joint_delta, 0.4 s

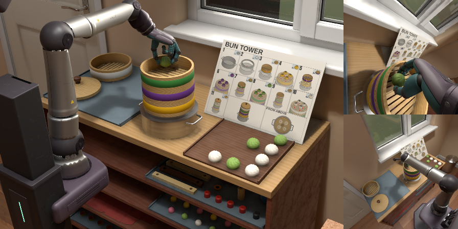R joints -13 8 -11 86 -31 66 53, 532 -63 251, -7 -6 -100, 70 -71 0, 35, tips 15 21 125, 23 71 126, 6 71 125, -10 42 59, -22 40 53. Torso joints 500. Base. Camera -808 -1115 1045, 68 52 -52, 59 -81 -5

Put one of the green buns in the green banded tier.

R499505499544489458529485t500506499i500497499m500498499r500500500l500500500 B500500500
